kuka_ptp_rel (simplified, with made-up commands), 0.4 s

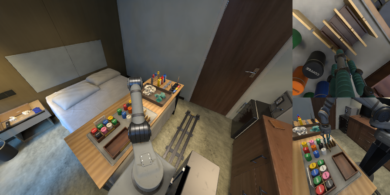R joints 37 8 57 92 -10 36 37, 475 -381 96, -1 0 -100, -100 2 1, 29. Torso joints 849. Base. Camera -8 102 913, 46 -61 -65, -79 -61 0

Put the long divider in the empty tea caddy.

PTP_REL {A1 -0.12, A2 0.25, A3 5.68, A4 -1.85, A5 2.08, A6 -4.82, A7 -0.08}
